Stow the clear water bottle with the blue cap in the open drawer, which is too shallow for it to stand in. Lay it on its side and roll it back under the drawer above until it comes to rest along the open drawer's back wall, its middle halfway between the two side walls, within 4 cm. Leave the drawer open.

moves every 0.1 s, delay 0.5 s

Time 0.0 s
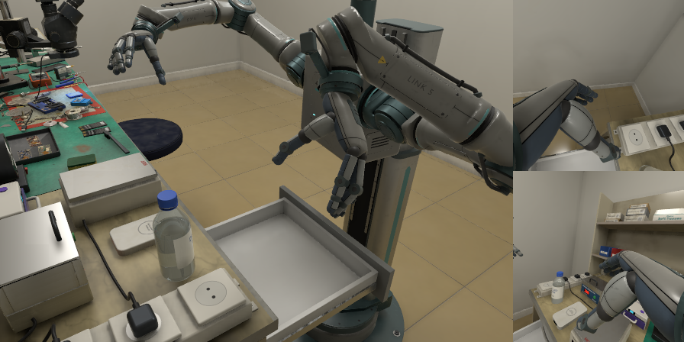C531 R439558457531569435457449426093t515490622i521603619m504605623r487605619l472601598e487543573 L521571361439576479437470572093t515510622i521397619m504395623r487394619l472398598e606570373

hold
R501503495500503498500
R503507486500507495500
R506511478499510493500
R508514472499513491500
R509516469500515490500
R509517468500515490500
R510519467499515490500
R511519467499515490500t500501500i500499500m500499500r500499500
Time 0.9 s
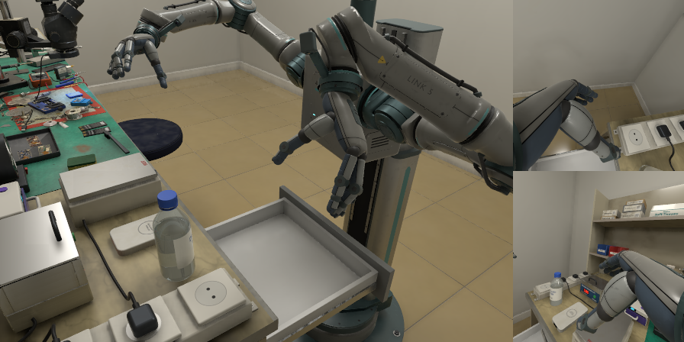C531 R440559453530568433449451429093t515490622i521603619m504605623r487605619l472602598e488543572 L521571361439576479437470572093t515510622i521397619m504395623r487394619l472398598e606570373

R513520467499515490500
R514520467499515490500l500499500
R515522466499515490500t500504501i500499501m500499500
R516523465499515490500t500501500i500500501m500499500r500499500
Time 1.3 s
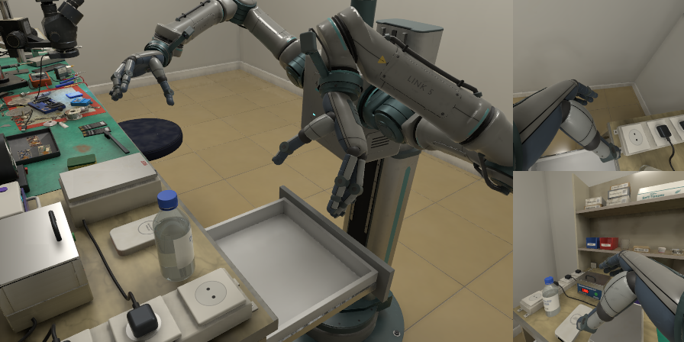C531 R444567437524563426427461444093t515490622i521603619m504605623r487605619l472602598e488536563 L521571361439576479437470572093t515510622i521397619m504395623r487394619l472398598e606570373

R517524465500515490500t500504500l500500501
R519524465500515490500t500510501i500496501m500497500r500498500l500499501
R521526464499515490500t500504501i500498501m500498501
R521526463499515490500t500498500i500501500m500499500l500501500
